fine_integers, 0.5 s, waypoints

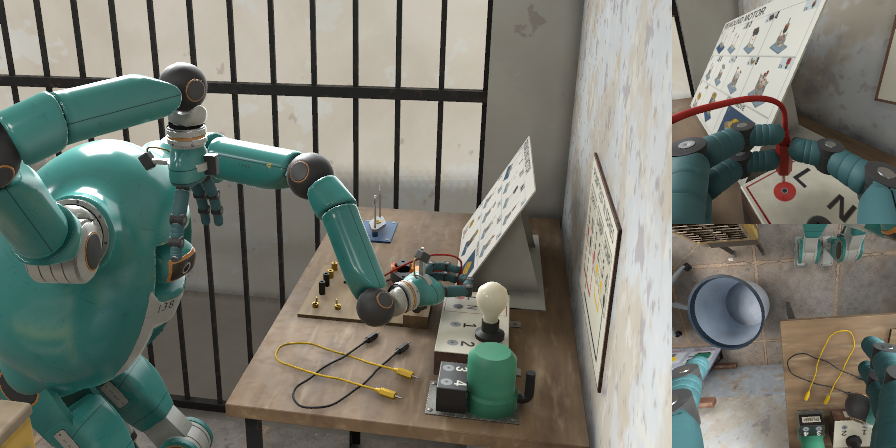R 297 -224 307, 0 0 -100, 0 100 0, 126, tips 0 -75 146, 12 74 147, -12 74 147. L 699 151 98, 61 79 -3, 79 -61 -3, 4, tips 0 12 130, 12 -8 131, -12 -10 131. Base. Camera 777 -1304 778, -21 91 -37, 98 22 -1
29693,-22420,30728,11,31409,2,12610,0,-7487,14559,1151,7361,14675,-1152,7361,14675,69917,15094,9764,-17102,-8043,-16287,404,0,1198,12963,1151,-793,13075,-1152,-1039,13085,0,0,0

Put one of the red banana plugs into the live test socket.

29696,-22415,30735,11,31405,3,12610,0,-7487,14560,1152,7360,14675,-1151,7360,14675,69909,14910,7484,-16982,-8046,-16401,0,0,-205,11985,1152,302,12389,-1151,357,12290,-6,5,1
